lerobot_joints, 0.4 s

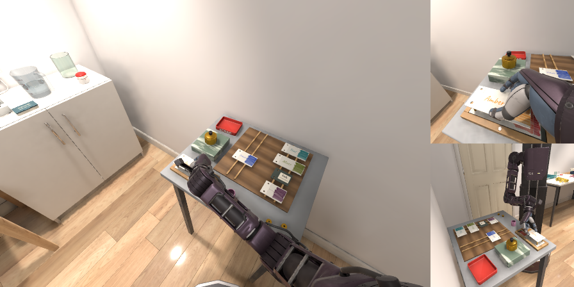R joints 20 8 -39 99 -18 -69 103, 554 1 835, 48 49 -72, 71 -70 0, 27, tips 13 11 105, 13 63 105, 5 37 56, -8 35 49, -18 34 45. Torso joints 666. Base. Head -10 47. Camera 130 -15 1388, 68 -12 -73, -17 -99 0
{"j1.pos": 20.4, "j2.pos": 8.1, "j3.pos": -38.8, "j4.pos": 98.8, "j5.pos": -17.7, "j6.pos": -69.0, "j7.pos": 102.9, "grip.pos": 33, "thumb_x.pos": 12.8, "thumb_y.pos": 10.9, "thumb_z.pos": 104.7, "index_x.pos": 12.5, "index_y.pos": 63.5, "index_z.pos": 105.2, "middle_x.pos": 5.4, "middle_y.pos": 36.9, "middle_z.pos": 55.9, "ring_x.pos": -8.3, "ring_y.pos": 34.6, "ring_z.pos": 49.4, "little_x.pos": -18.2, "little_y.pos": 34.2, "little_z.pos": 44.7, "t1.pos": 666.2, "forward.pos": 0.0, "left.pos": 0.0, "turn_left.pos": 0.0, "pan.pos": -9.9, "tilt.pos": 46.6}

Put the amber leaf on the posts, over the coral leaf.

{"j1.pos": 20.0, "j2.pos": 7.9, "j3.pos": -38.8, "j4.pos": 97.7, "j5.pos": -18.2, "j6.pos": -67.8, "j7.pos": 103.3, "grip.pos": 14, "thumb_x.pos": 13.0, "thumb_y.pos": 18.5, "thumb_z.pos": 103.4, "index_x.pos": 13.2, "index_y.pos": 56.1, "index_z.pos": 104.2, "middle_x.pos": 5.4, "middle_y.pos": 36.9, "middle_z.pos": 56.0, "ring_x.pos": -8.4, "ring_y.pos": 33.8, "ring_z.pos": 49.9, "little_x.pos": -18.0, "little_y.pos": 34.2, "little_z.pos": 44.8, "t1.pos": 666.2, "forward.pos": -0.1, "left.pos": -0.1, "turn_left.pos": 0.0, "pan.pos": -9.9, "tilt.pos": 46.6}
